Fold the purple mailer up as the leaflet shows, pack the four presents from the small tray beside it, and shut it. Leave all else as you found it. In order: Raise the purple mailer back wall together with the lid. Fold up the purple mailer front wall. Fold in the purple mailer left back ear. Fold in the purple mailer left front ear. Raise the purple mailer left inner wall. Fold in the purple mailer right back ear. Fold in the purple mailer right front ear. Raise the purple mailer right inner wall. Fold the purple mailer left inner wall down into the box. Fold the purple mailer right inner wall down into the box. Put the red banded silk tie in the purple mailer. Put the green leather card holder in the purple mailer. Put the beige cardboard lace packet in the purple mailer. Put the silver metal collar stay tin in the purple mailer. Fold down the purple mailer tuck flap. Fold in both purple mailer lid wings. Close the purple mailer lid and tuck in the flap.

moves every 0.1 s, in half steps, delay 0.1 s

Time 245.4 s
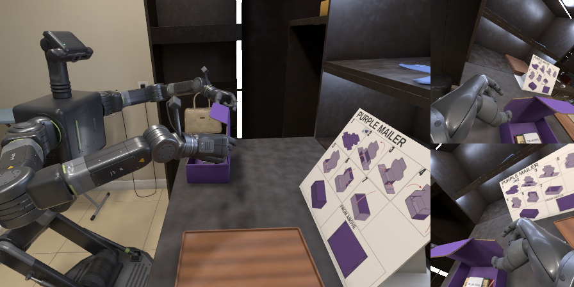C523 R499578434521542588597500477034t515513624i515581625m506544574r490541566l478539560e394574365 L507578527505542410400500495025t515481624i515425626m507457574r490460566l478461560e416575611

R502502508t500505500i500494500 L497502490t500496500i500505500
R504506515t500510500i500489500 L497506480
R506508521500498500500t500508499i500493499m500500499r500500499l500500499 L497508474t500499500i500502500
R506508521t499500500i500499500m499500500r500499500l501500500 L498506476500498500500t500492499i501508499m500500499r500500499l501500499
R505508519500498500500t500502500i500498500m500500501 L498506476t500499500i500501500m500500501r500499500l501500500
R505508519t501507499i501491499m500500499r500500499l500500499 L498508476t500496499i500506499m499500500r500500499l500500499
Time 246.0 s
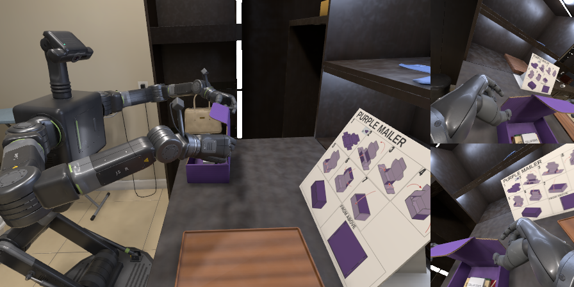C523 R500580437520542588598500478022t515521624i515572625m506544574r490540566l479539559e397575366 L507580522505542410400500495019t515477624i515430626m507457574r490460566l479461560e417575610

R505508519t502520496i503479495m500500497r500500497l500500498 L498508476499498498500t500502500i500498500m500500501r500500501l500501500
R505508519t500501500i499500500m500500501r500501500l500500501 L498508476i500498500
R503504512m500500502r500500501l500500501
R499500504500498500500m500500502 L497500495
Ll500499500
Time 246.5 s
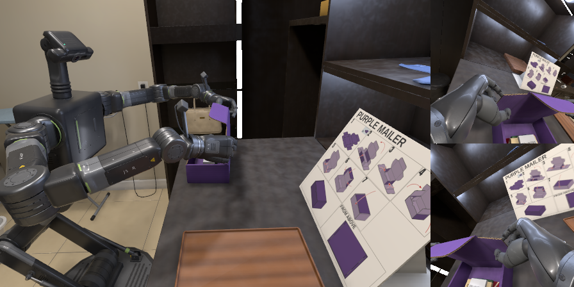C523 R502582441520542588598500478013t516527623i516566625m506544574r490540565l479539560e399575368 L507582517506542410400500493017t515476624i515431625m507457574r490460566l479462559e419575608

Ri500501500
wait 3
R498496501 L498496501
hold
hold
R496496501
hold
hold
